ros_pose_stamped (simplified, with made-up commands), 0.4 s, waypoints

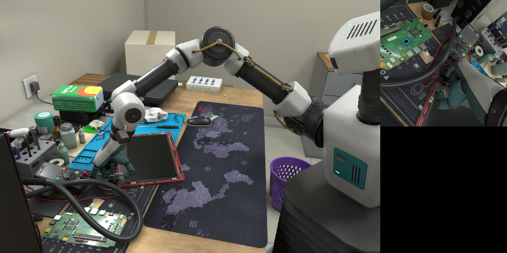R 626 -390 9, -22 18 -96, 86 -42 -28, 28, tips 17 17 107, 16 77 107, 6 43 66, -10 41 59, -22 41 54. Camera 834 280 560, -49 -73 -47, -84 55 3
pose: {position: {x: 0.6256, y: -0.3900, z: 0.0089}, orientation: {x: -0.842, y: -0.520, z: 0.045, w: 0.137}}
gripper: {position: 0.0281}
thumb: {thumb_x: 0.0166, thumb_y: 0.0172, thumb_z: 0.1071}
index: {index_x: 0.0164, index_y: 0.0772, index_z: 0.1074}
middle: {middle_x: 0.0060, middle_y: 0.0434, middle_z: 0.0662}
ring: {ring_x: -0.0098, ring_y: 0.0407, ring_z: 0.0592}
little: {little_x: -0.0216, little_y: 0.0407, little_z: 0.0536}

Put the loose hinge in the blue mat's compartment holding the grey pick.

pose: {position: {x: 0.6247, y: -0.3899, z: 0.0300}, orientation: {x: -0.841, y: -0.518, z: 0.052, w: 0.148}}
gripper: {position: 0.0133}
thumb: {thumb_x: 0.0166, thumb_y: 0.0217, thumb_z: 0.1061}
index: {index_x: 0.0171, index_y: 0.0728, index_z: 0.1064}
middle: {middle_x: 0.0060, middle_y: 0.0444, middle_z: 0.0644}
ring: {ring_x: -0.0097, ring_y: 0.0415, ring_z: 0.0574}
little: {little_x: -0.0216, little_y: 0.0416, little_z: 0.0517}
